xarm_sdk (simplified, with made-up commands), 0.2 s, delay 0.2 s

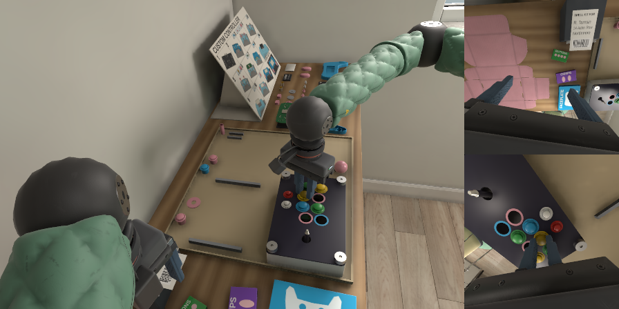R 693 -35 874, 0 0 -100, 98 -18 0, 18. L 741 394 1043, 0 0 -100, 0 -100 0, 110. Base. Camera 514 461 1447, 46 -61 -65, -84 -52 -11
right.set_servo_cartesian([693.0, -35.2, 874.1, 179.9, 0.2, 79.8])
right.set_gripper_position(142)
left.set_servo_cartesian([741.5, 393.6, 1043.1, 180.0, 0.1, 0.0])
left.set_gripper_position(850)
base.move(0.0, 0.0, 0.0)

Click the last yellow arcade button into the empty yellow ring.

right.set_servo_cartesian([692.2, -35.7, 858.3, 179.9, 0.0, 79.8])
right.set_gripper_position(0)
left.set_servo_cartesian([740.9, 393.7, 1043.6, 179.9, 0.2, 0.0])
base.move(0.1, 0.0, 0.0)
